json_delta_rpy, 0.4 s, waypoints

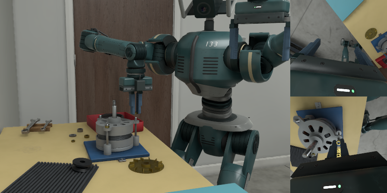R 355 -110 142, 1 0 -100, -90 43 -1, 12. L 455 352 356, 0 0 -100, 0 -100 0, 110. Base. Camera 1206 612 381, -77 -61 -17, -62 78 1

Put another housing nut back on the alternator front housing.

{"right": {"position": {"x": -0.2, "y": -0.2, "z": -16.4}, "rotation": {"roll": 0.1, "pitch": 0.0, "yaw": -0.1}, "grip": 0.00}, "left": {"position": {"x": 0.1, "y": -0.1, "z": 0.0}}, "base": {"forward": -0.1, "left": 0.0, "turn_left": 0.0}}
